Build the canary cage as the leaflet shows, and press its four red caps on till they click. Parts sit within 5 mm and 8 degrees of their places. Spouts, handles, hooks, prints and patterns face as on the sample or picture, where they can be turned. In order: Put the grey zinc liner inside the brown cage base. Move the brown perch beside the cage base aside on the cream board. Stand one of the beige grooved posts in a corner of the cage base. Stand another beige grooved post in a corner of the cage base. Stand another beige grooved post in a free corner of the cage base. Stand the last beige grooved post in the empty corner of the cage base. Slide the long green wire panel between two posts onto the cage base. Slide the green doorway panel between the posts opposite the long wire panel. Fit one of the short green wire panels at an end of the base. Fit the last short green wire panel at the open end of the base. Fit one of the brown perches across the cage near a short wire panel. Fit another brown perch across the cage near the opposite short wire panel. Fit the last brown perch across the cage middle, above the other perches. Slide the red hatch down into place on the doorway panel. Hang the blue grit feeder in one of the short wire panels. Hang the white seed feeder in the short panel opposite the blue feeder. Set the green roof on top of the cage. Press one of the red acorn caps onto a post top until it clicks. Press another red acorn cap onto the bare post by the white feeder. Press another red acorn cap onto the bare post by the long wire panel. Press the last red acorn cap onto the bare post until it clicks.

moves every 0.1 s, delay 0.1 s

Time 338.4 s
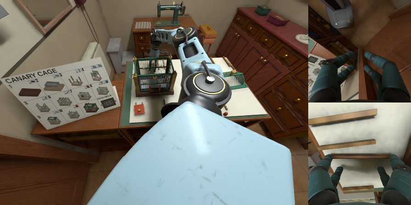C557 R499630422485599500496500400112t518432630i519572628m481554634r481449635e535554353 L393552225500600499431500428021t519518631i519482631m481481631r481518631e409526156 E442557

hold
hold
R500498498
hold
hold
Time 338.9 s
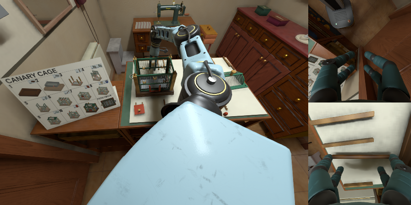C557 R499627422486599500496500400112t518432630i519572628m481554634r481450636e536553353 L393552225500600499431500428021t519518631i519482631m481481631r481518631e409526156 E442557

hold
R500485499
R500470499e505486500
R501452498
R501442498i500482507
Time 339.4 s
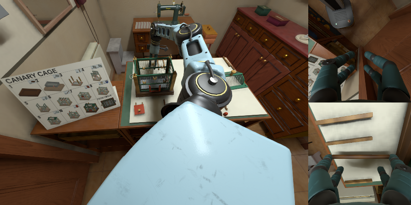C557 R499622422486599500496500400112t518432630i519572628m481554634r481450636e537552353 L393553225500600499431500428021t519518631i519482631m481481631r481518631e409526156 E442557

R501442498
R501449498
R501466498
R501481498
Rt500509503i500483506m500501500r500498500
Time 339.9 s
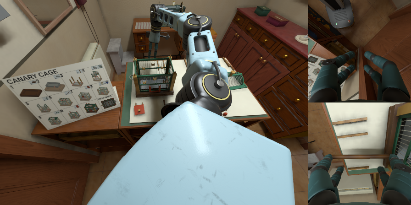C557 R499604422485599501495500400112t518432630i519573628m481554634r481450636e540546353 L393553225500600499431500428021t519518631i519482631m481481631r481518631e409526156 E442557

Ri500484506
Rm500502500r500497500
Rt500510504i500482506m500499500r500500499
Ri500481506r500502500 E502500
E516500
Rt500511504i500482506 E541500
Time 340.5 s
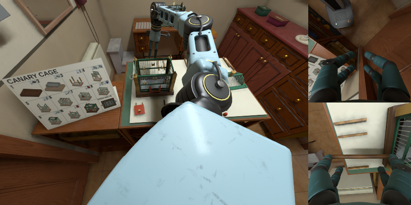C557 R501603422486599500495500400112t518431630i519572628m481554634r481449635e541545352 L393553226500600499430500428021t519518631i519482631m481481631r481518631e408526156 E443557

E574500
E606500
E631500
E647500
E651500
